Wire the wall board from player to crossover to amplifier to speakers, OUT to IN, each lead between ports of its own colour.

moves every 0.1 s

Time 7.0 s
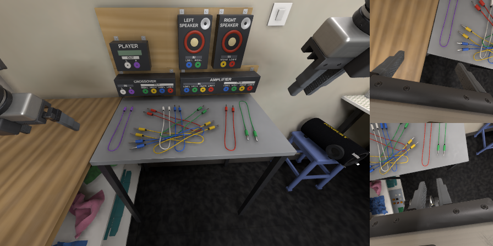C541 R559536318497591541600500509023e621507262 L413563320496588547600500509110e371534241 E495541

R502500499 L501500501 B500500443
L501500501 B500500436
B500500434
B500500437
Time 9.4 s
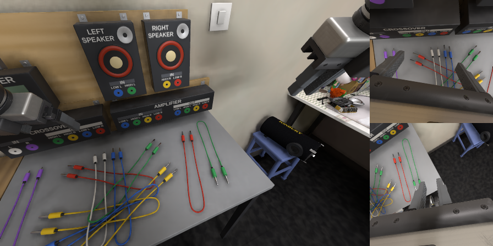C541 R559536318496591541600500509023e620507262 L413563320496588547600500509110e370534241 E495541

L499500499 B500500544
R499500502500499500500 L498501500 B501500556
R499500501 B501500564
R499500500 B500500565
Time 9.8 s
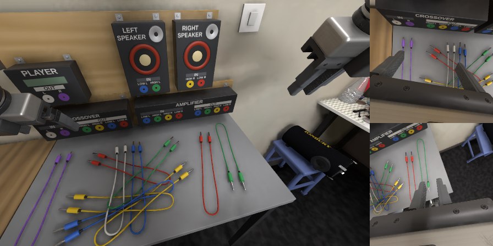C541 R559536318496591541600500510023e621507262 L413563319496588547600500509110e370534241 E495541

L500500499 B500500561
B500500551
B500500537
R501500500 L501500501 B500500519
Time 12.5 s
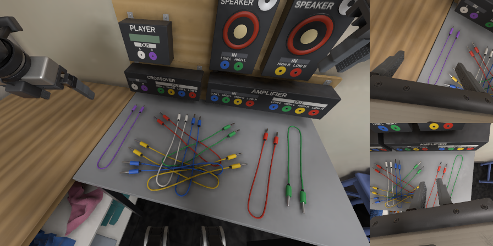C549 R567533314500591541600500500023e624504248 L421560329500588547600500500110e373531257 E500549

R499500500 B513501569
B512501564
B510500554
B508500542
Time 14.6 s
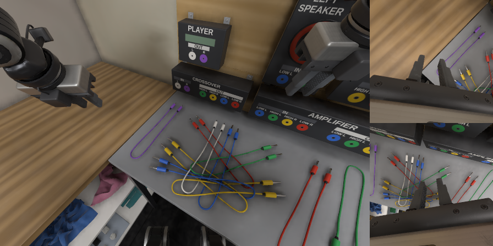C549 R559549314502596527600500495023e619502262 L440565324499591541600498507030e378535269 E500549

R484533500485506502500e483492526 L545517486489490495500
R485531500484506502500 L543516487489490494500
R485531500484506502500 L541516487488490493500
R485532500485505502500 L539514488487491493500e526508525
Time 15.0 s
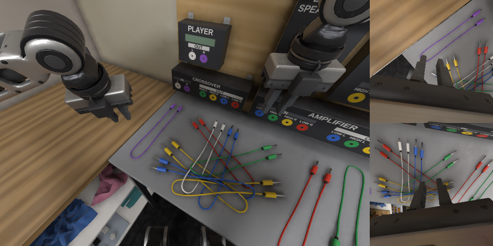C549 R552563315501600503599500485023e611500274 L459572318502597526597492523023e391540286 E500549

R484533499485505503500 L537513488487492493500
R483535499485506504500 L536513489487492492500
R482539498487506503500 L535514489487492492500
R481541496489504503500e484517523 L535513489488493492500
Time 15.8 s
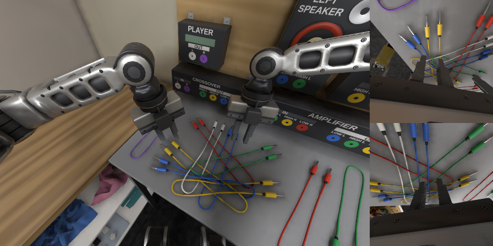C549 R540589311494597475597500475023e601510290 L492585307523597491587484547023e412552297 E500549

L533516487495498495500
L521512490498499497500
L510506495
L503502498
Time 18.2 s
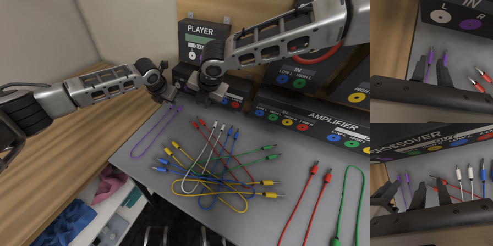C549 R516587350499593537589518458023e574504302 L485602370523588540587500450023e417549300 E500549

L500500500
hold
L500501501
L501508502
L502516504501500500500
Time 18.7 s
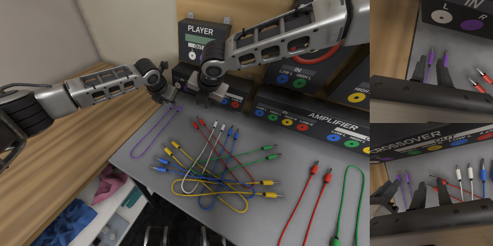C549 R516587350499593537589518458023e574504302 L485603370523588541587500450023e418550301 E500549

L502517503
L502513502
L501507501
L500504501
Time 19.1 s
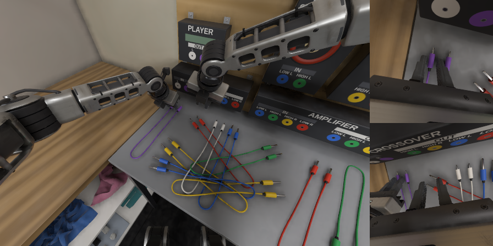C549 R516587350499593537589518458023e574504302 L486608371523588541587501450023e420553300 E500549

hold
hold
L500502501500500500477
hold
hold
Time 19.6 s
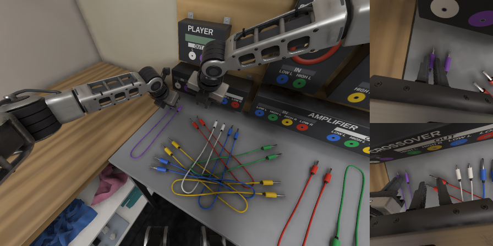C549 R516587350499593537589518458023e574504302 L486608371524588541586500450010e420553300 E500549

hold
R500501502 L498501500
R501502509 L496494501
R501505518501501500500 L492484501500500499500e491490500
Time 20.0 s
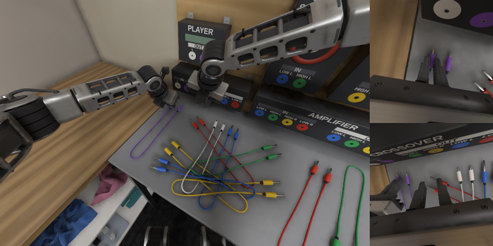C549 R516588353499593537589518458023e574505302 L485607371524588541587500450010e419552300 E500549

R495509527504503499500 L483473503501500497500e481486497
R486513532506505497500 L473469504502500496500e473487492
R474515524505505493500 L464475506502501494500e470491488
R465515512504505489500 L460481508503501493500
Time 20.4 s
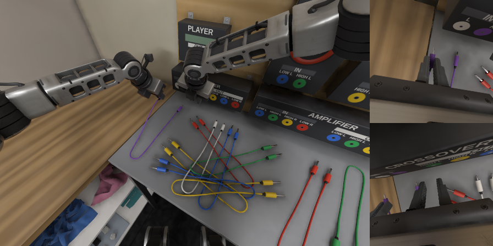C549 R508594364508590542587514453023e561511306 L472595374530585544586496449010e409547297 E500549

R460515504501504487500 L457488509503500494500
R461515501499502488500e445533500 L458491508502500495500
R471515501499501493500e461534499 L466494507
R483514503499500497500e478527498 L477496506
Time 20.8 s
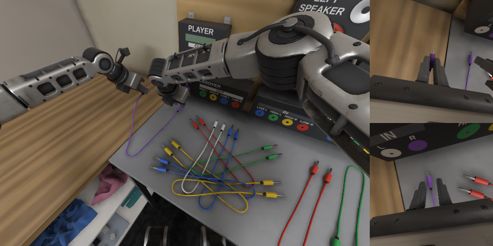C549 R494600365523588541587501450023e539523307 L456592377535582546586492449010e399546291 E500549

R493508503500500499500e489515499 L489498503500500500500
R498503501e498504499 L496499501
Re500500500
hold
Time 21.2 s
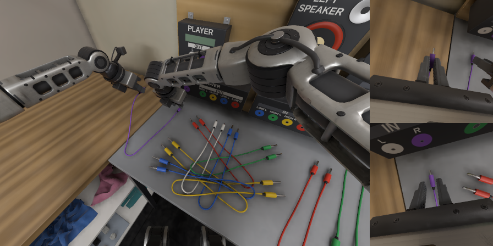C549 R493602365523588541587500450023e536527306 L454591377535582546586492449010e398546290 E500549

hold
hold
R501508502
R502516503
R502517503
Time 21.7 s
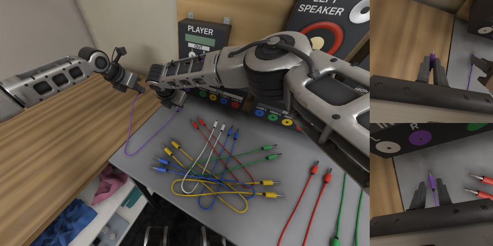C549 R493605366523588541587500450023e536529306 L454591377535582546586492449010e398546290 E500549

R502513502
R501508501e501511500
Re503508500
R501502501
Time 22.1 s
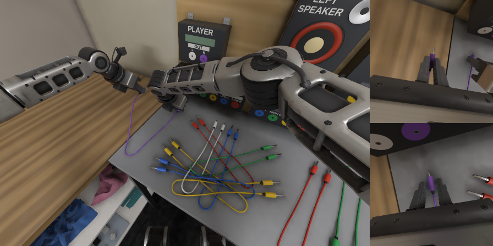C549 R494609367523588541587500450023e536534306 L454592377535582546586492449010e398546290 E500549

hold
hold
R501502501499500500477
hold
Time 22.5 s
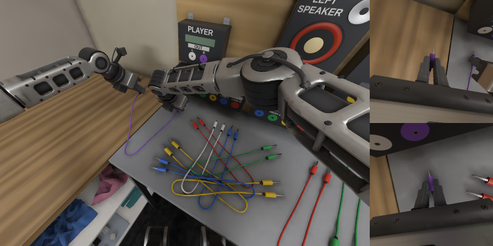C549 R494609367523588540587500450010e536534306 L454592377535582546586492449010e398546290 E500549

hold
hold
R500500500
R500492500
R501480499501500501500
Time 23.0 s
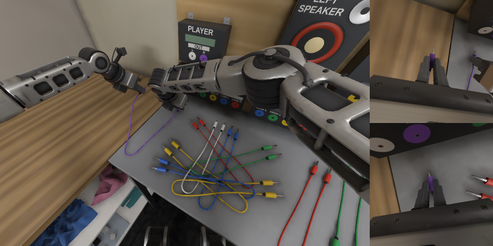C549 R494606366523588541587500450010e537533306 L454592377535582546586492449010e398546290 E500549

R504464498502500503500
R508454497503500506500 L501499500
R511451495505500509500e539461502 L508495499
R512451494506500511500 L518492496499500500500
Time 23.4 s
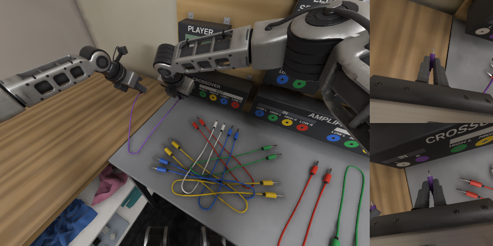C549 R497587365514587547586513451010e549520308 L457590377535582546586491449010e398546290 E500549

R513451494507500512500 L531493490497500500500
R514451494507500513500 L541497485495500500500
R516452495505500511500e540474488 L547500481493500500500
R517455497504500508500 L547502480492500499500
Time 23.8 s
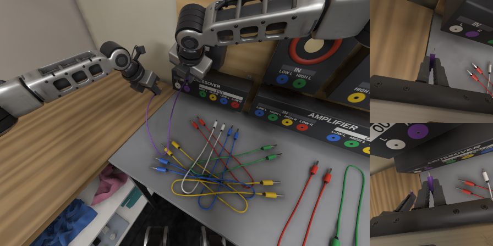C549 R504566362499584555583532453010e568507304 L474589370535585539586487450010e405546295 E500549

R515466501 L547502482493500499500e524499514
R513479505501500501500 L546502485495500499500e525499513
R507490505 L537502491e522500510
R502497502 L526503497
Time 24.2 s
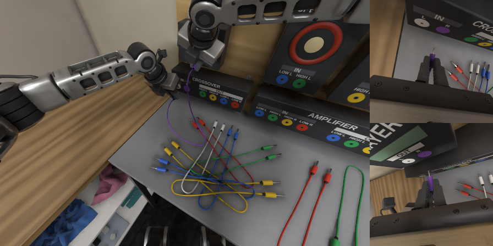C549 R508558364497583556582534454010e574503301 L492590365536587533586483451010e415546301 E500549

L513502500500500499500
L504501500
hold
hold
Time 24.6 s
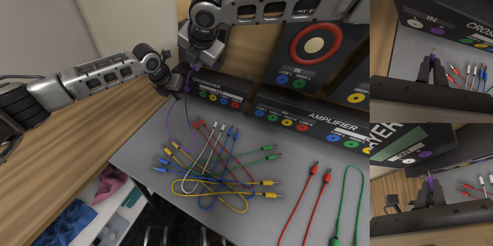C549 R508558364497583556582534454010e574503301 L494591365537587534586483451010e417546302 E500549

hold
hold
hold
hold
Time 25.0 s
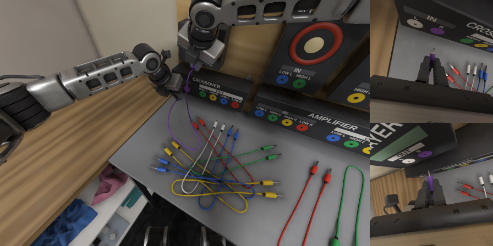C549 R508558364497583556582534454010e574503301 L494591365537587534585483451010e417546301 E500549

hold
hold
hold
hold
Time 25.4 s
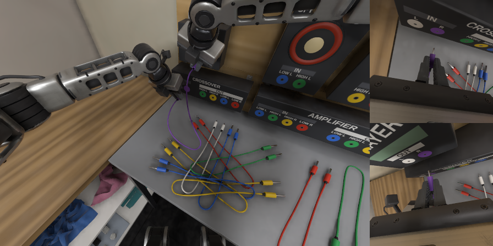C549 R508558364497583556582534454010e574503301 L494591365537587534585483451010e417546301 E500549

hold
hold
hold
R504499507 L504499507
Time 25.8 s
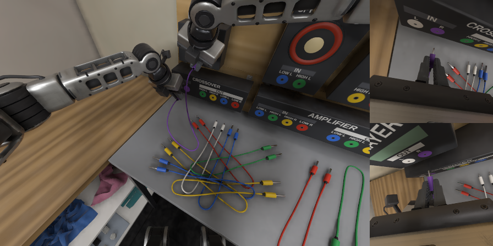C549 R508558364497583556582534454010e574503301 L494591365537587534586483451010e417546301 E500549

R508499513 L507498513
R509500515 L508498515
R508500513 L507499514
R506499511 L506500511
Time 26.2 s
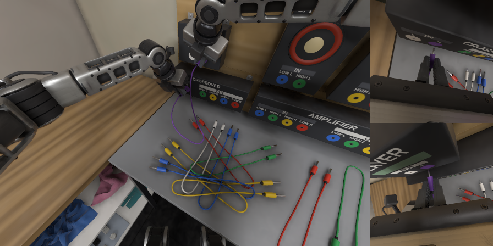C549 R512558370497583556582534454010e575505302 L497590371537587533585482451010e424546304 E500549

R506500510 L506500509
R508499513 L505499509
R511499516501501499500 L505498509501499500500
R511499517 L505499510
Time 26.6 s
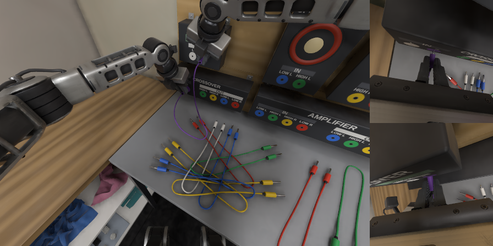C549 R514558374496584555582534454010e575506303 L499590374536587533586483452010e428545305 E500549

R512498517 L506498512
R512498518503502499500 L507498514502500499500
R513498519504502499500 L508498517504499498500
R514498519 L509497517
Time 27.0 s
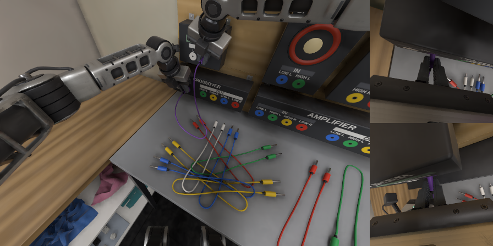C549 R515558375496584553582533454010e575507304 L500590377535588532586483452010e432545307 E500549

L508497515
hold
hold
hold
R508499510504502499500 L504498508504499498500
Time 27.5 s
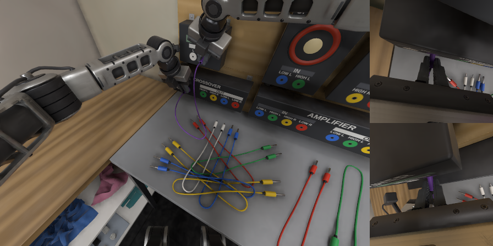C549 R515558375496585553582533454010e575507304 L501590377535588531586483452010e433545307 E500549

R501500502 L500499502503499498500
R500500500 L500500500
R500500500501501499513 L500500500502500499513
hold
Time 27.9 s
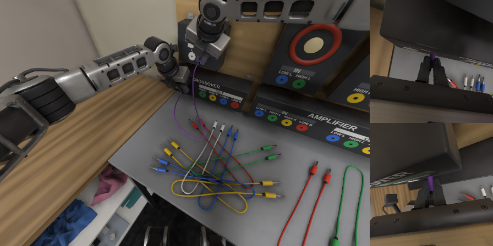C549 R514558374497583555582534453019e575507303 L499590375536587533586483452012e429545305 E500549

R500500500 L500500500
R499500499501500500500
R499498499e500495498 L498498499
R502491494 L496490496
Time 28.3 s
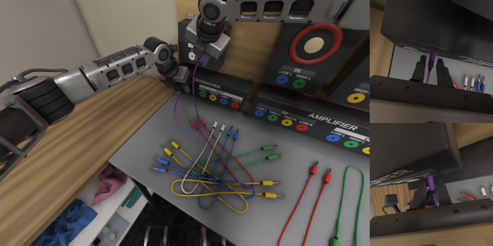C549 R514557374497583556582534454023e575506302 L499590375536587534586483451023e429545305 E500549

R501483489 L494483494e489490500
R501487491 L495487495
R500495497 L497494497500500500497
L494493495
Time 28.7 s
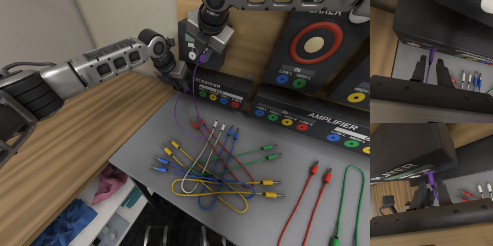C549 R514552370497583556582534454023e576503301 L497584373536587534586483451020e425542305 E500549

L489484490500502500500
L481474483500507500500
R500499498500500500519 L476467477500512500500
R501495492500499500500 L475467469500518499500
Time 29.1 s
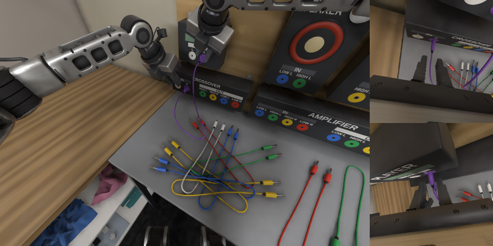C549 R514552370497583556582534454023e576503301 L490574366539587531581483444020e415539302 E500549

R503490483500498501500 L478472462500523499500
R503494469501493502500 L487485455501528499500
R502504457502487502500e534498484 L497499450501531499500e478504486
R501516454502480503500e538506483 L506511449501534499500
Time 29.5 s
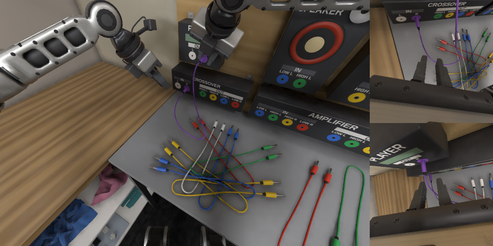C549 R515551358489582557585537463028e586501296 L484567347549586514553484417020e403539295 E500549

R499525455502475504500e539516483 L511517450502535499500
R498530457501471504500e537522483 L513521451503535498500
R497530458500468502500 L512521452503535498500
R497528460500466499500 L512521453504534497500
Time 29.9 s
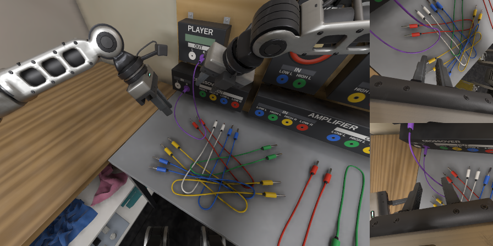C549 R514562339463579548591541502042e602509289 L488575326553585491504487401020e400545293 E500549

R498528461500466496500 L513521452504532496500
R498527462502466493500 L513521452504528496500
R497526463503467491500e504508498 L512521452504525496500
R497526463505468489500e499503502 L512521452503520496500
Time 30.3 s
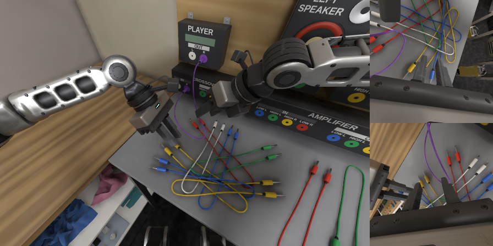C549 R513574322451583528582532547042e607515285 L494585305550583474461495408020e402552291 E500549

R497527461507468488500e496502505 L512522452502514496500
R497529459510470488500e492503508 L510524453502508497500
R497530459511473489500 L507525456502504498500
R493532460510478491500 L501522468
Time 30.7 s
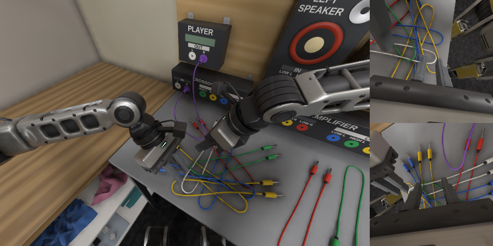C549 R512587305456588519556511582042e605517288 L498595285549582470448500415020e401559287 E500549

R489533464508483493500 L497518481500500499500
R488527474505490496500 L497511492
R489518484503496499500
R494510492 L500500500
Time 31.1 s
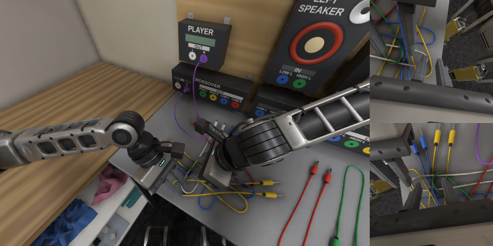C549 R507598293459589519542500591042e597525296 L498600280550581470448501415020e399562284 E500549

hold
R500500500
hold
L500501501500500500494
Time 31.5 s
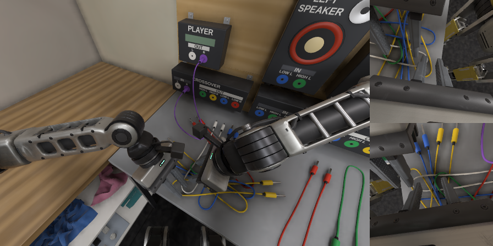C549 R507599292458589519542500591042e596526296 L497600280550581470448501415017e399562284 E500549

L499506505
R501500500500500500497 L498511509499500500500
R502503498500499500500 L501515506
R503505496500498501500 L505516501
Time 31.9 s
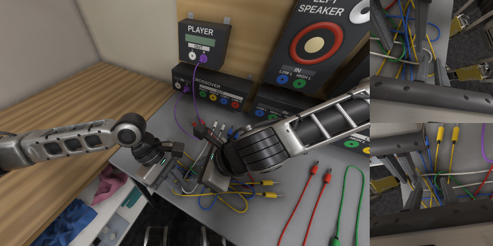C549 R507600291458589519541500591039e596527296 L498605282550581469448500415014e400563283 E500549

R502507497 L505512498
R501508499 L503508498500500500486
R500510500
R500513500
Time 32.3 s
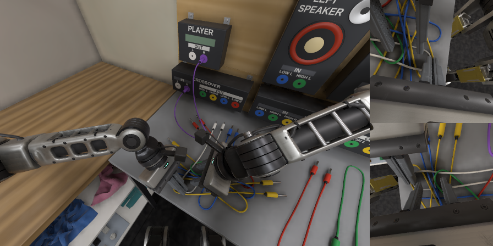C549 R508604291457589519540500592039e597530295 L499608282550581469447500415002e401565283 E500549

R498515501e495509503
R496514502
R497509502 L500500500
R499505501500500500461 L500499499
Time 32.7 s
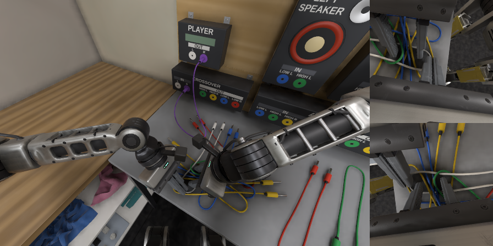C549 R506608291457589519540500592039e595533296 L499607281550581469447500415002e401565283 E500549

L499499499
L499499499
L499499499
L499498499
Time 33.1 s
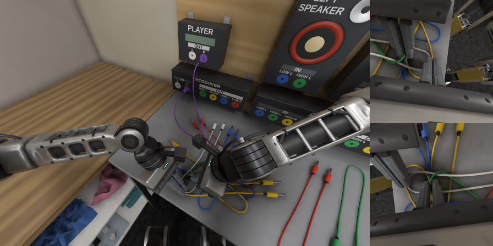C549 R506608292457589519540500592007e595533296 L498607281550581469448500415002e400565283 E500549

L499497498
R499498499 L498496497
R499493499 L498496496e497494501
R500490500 L498496495e497495501
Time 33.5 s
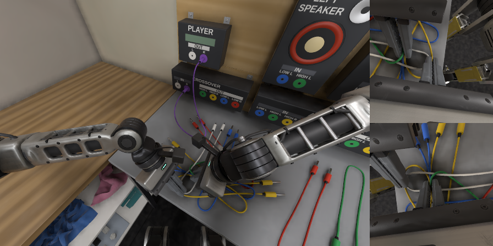C549 R506607291457589518540500592007e595533296 L498606280550581469448500415002e400564283 E500549

R500493500 L498497497
hold
hold
hold
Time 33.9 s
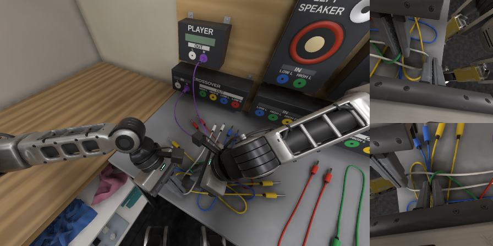C549 R506605291457589518540500592007e595531296 L497605279550581469447500415001e399563283 E500549

hold
hold
hold
hold
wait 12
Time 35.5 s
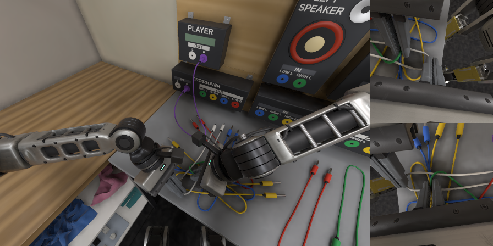C549 R506605291457589518540500592007e595531296 L497605279550581469448500415001e399563283 E500549

hold
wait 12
R500498500 L497500494
R500497500 L493500488
R500496500 L488501480
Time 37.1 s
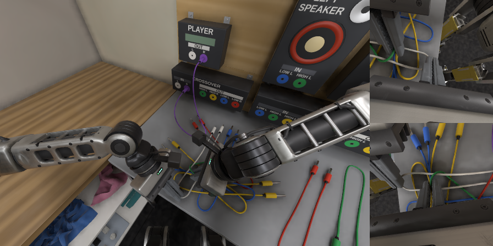C549 R506605291457589518540500592007e595531296 L495605276550581469448500415001e397563281 E500549

R500496501 L486501475
L487501477500500500500
L491501484
L496500492
